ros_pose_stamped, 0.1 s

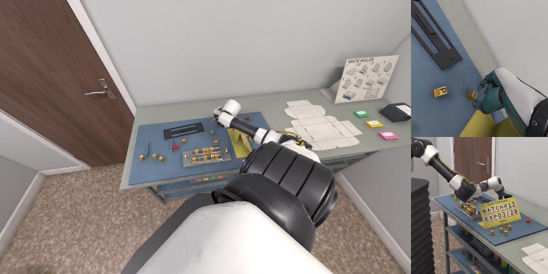R 403 -556 904, -5 -17 -99, 97 -25 0, 14, tips 15 27 125, 15 67 125, 6 43 74, -10 41 66, -21 39 59. Base. Head -46 53. Camera 42 -60 1548, 42 -43 -80, -72 -70 0
pose: {position: {x: 0.4031, y: -0.5562, z: 0.9044}, orientation: {x: 0.787, y: 0.612, z: -0.069, w: 0.051}}
gripper: {position: 0.0137}
thumb: {thumb_x: 0.0147, thumb_y: 0.0266, thumb_z: 0.1247}
index: {index_x: 0.0154, index_y: 0.0674, index_z: 0.1254}
middle: {middle_x: 0.0064, middle_y: 0.0433, middle_z: 0.0740}
ring: {ring_x: -0.0098, ring_y: 0.0406, ring_z: 0.0658}
little: {little_x: -0.0213, little_y: 0.0388, little_z: 0.0595}
base: {forward: 0.0000, left: 0.0000, turn_left: 0.000}
head: {pan: -0.800, tilt: 0.921}

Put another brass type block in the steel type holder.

pose: {position: {x: 0.4042, y: -0.5566, z: 0.8937}, orientation: {x: 0.787, y: 0.611, z: -0.065, w: 0.054}}
gripper: {position: 0.0055}
thumb: {thumb_x: 0.0147, thumb_y: 0.0326, thumb_z: 0.1247}
index: {index_x: 0.0154, index_y: 0.0624, index_z: 0.1254}
middle: {middle_x: 0.0063, middle_y: 0.0425, middle_z: 0.0736}
little: {little_x: -0.0208, little_y: 0.0388, little_z: 0.0590}
